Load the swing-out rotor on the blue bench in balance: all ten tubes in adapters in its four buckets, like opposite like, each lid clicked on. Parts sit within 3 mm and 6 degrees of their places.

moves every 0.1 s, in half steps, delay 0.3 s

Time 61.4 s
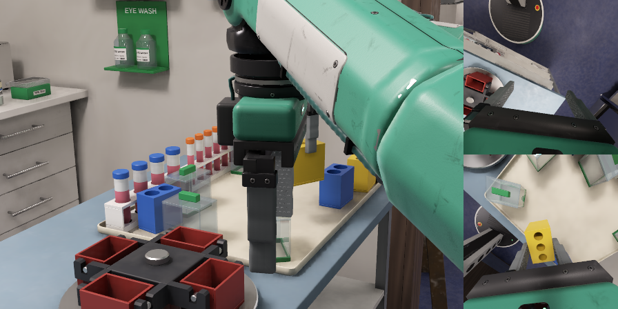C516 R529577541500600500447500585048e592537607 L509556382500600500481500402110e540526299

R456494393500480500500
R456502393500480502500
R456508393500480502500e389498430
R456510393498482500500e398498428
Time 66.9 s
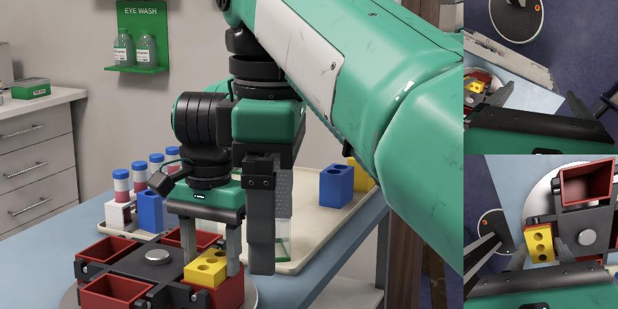C516 R491600459501600500411500546059e520549547 L508556382500600500481500402110e540526299

hold
R505470511
R508444525
R515436552
R524448581
R528468600500498500500
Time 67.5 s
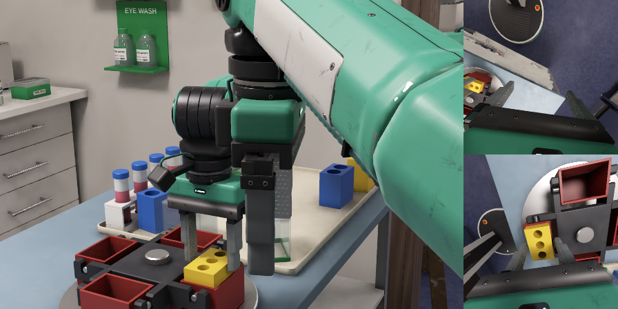C516 R492595461500600500411500546059e520546549 L508556382500600500481500402110e540526299

R530484606
R532494607
R534498607
R536498607
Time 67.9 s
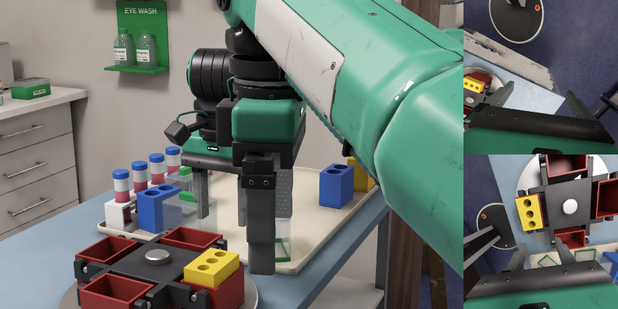C516 R497588482500600500411500545059e529542566 L509556382500600500481500402110e540526299

R538498606500498500500e584492583
R540498606
R542498605
R543498603
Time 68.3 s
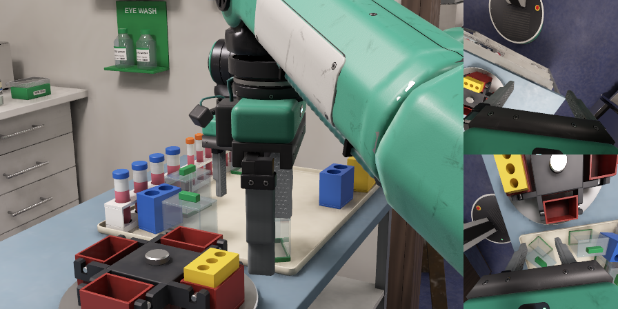C516 R504587502500600500411500545059e545542584 L509556382500600500481500402110e541526298

R545500602
R549500601
R553498598502498500500
R556496597
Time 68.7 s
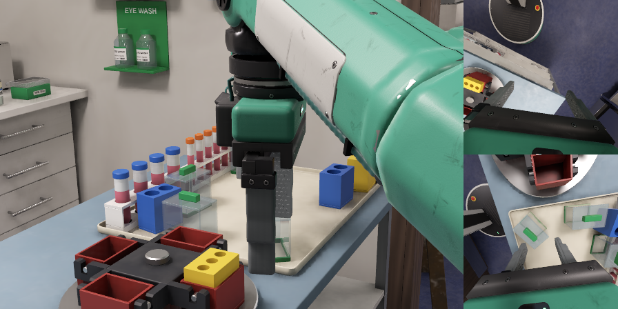C516 R512587523499600499410500545059e566541598 L509556382500600500481500402110e541526299

R558498595
R560498595
R563498592
R565498591
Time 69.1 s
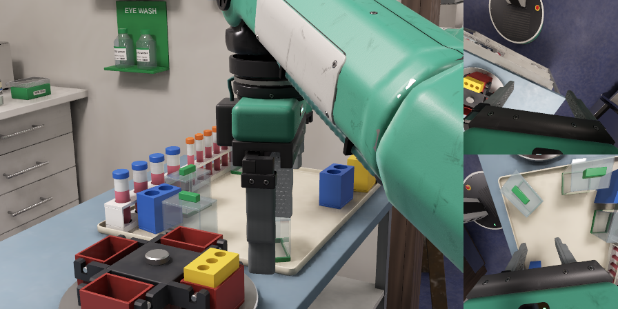C516 R523587543499600500410499544059e591540607 L509556382500600500481500402110e541526299

R569498588500498498500
R571498588
R572496585
R574496583e606484481
